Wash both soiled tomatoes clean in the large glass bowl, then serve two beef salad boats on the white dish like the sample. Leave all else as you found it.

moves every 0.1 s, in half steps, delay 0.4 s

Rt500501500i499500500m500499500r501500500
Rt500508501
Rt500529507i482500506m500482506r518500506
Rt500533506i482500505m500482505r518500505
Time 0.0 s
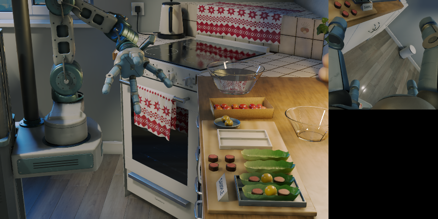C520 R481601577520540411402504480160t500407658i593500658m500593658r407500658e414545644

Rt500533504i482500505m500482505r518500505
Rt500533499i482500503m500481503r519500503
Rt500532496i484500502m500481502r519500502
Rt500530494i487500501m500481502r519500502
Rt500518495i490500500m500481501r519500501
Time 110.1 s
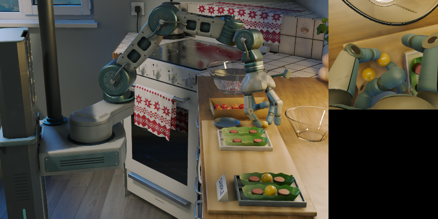C520 R580632594518594471416500446022t500481657i558500657m500522660r523500598e501560634

R420494445
R431504451
R449504462500502500500
R473502482
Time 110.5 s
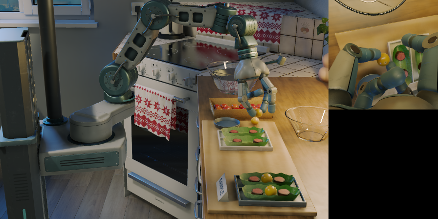C520 R569622586519594471416500446022t500481656i558500657m500522660r523500598e492554633

R492500494
hold
hold
R511520490
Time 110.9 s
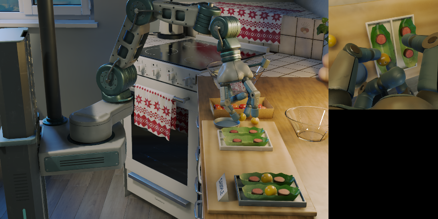C520 R558622578519594471416500446022t500481656i558500657m500522660r523500598e485551632

R521540482
R518544485
R509534495500498500500e513514494
R502520499e504512499
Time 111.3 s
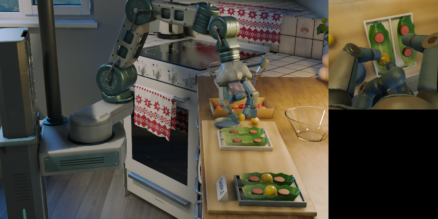C520 R559624577519594471416500446022t500481656i558500657m500522660r523500598e485552631

hold
R500500500
hold
hold
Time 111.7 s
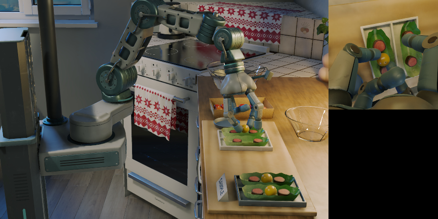C520 R561631575518594471416500446022t500481656i558500657m500522660r523500598e489554629

Rt500494502m500503500
Rt500491503
Rt500490504
hold
